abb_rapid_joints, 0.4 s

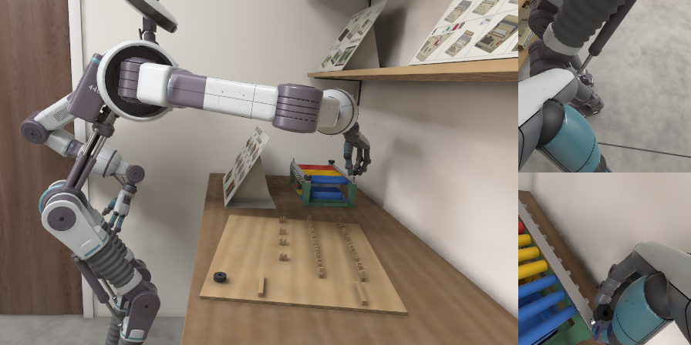R joints 109 52 -88 94 62 -56 40, 851 -252 968, 0 0 -100, 98 17 0, 20, tips 21 38 153, 33 78 154, 9 78 154. L joints -34 35 8 128 50 -87 -62, -4 355 619, -53 33 -78, -1 92 40, 119, tips 21 14 152, 30 -130 154, 6 -130 154. Torso joints 455. Base. Camera -115 -1417 1280, 42 88 -23, 91 -42 6
T_ROB_R: MoveAbsJ [108.8,51.6,-88.4,94.1,62.2,-56.3,40.3], vmax, fine, tool0;
T_ROB_R: g_MoveTo 20.0;
T_ROB_R: Set_thumb [20.9,37.7,152.7];
T_ROB_R: Set_index [33.4,78.3,154.0];
T_ROB_R: Set_middle [8.8,77.9,154.1];
T_ROB_L: MoveAbsJ [-34.4,35.3,7.8,127.9,49.5,-86.8,-61.6], vmax, fine, tool0;
T_ROB_L: g_MoveTo 119.0;
T_ROB_L: Set_thumb [21.4,13.5,151.9];
T_ROB_L: Set_index [29.9,-129.6,153.6];
T_ROB_L: Set_middle [5.8,-130.1,154.5];
Set_torso [455.0];
Set_base [0.0,0.0,0.0];

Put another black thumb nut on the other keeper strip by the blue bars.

T_ROB_R: MoveAbsJ [108.0,51.8,-88.3,94.2,61.6,-55.3,40.7], vmax, fine, tool0;
T_ROB_R: g_MoveTo 5.1;
T_ROB_R: Set_thumb [21.9,54.7,147.7];
T_ROB_R: Set_index [32.5,69.8,151.5];
T_ROB_R: Set_middle [8.8,68.9,150.1];
